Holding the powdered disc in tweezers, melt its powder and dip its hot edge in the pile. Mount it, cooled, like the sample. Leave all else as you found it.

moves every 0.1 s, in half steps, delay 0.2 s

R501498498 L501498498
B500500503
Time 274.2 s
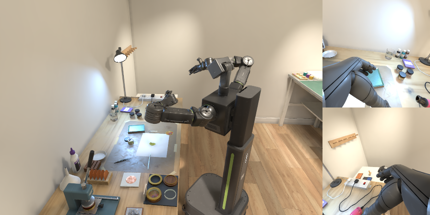C527 R560634673423564506511504599081t513490603i518589604m503590605r489590602l476588586e666610647 L488676595494566575598491516081t513510603i518411604m503411605r489410602l476412586e487635497

B500501511
B500502522
B499502534
B499502544
B499503553
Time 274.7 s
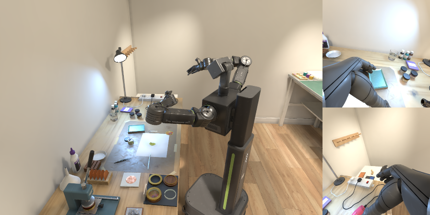C527 R552634670423564501505504600081t513490603i518589604m503590605r489590602l476588586e660610650 L485676587490566574597491522081t513510603i518411604m503411605r489410602l476412586e490635489

B499504561
B499505568
B499505573
B498505577
B498505579
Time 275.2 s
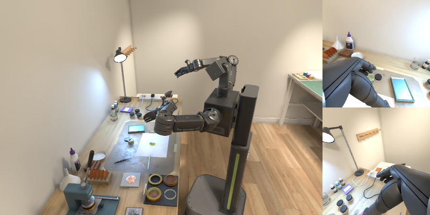C527 R520634648426564481479504598081t513490603i518589604m503590605r489590602l476588586e633610657 L477676551471566569588491546081t513510603i518411604m503411605r489410602l476412586e505635461

B499505580
B499505578
B498504575
B498504570
B499504564
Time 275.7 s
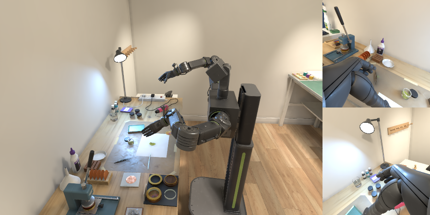C527 R493634616434564461451504587081t513490603i518589604m503590605r489590602l476588586e598610657 L479676511452566558571491570081t513510603i518411604m503411605r489410602l476412586e533635433

B499504557
B499503548
B500502538
B500502527
B500501516
